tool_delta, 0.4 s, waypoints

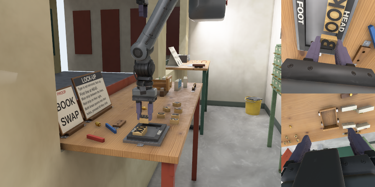R 19 -156 1873, 0 100 0, 29 0 96, 94. L 15 325 1052, 0 100 0, -96 0 28, 37. Base. Camera 395, 0 21 98, 100 1 0

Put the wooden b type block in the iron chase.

L501501515500500500463 B500500500
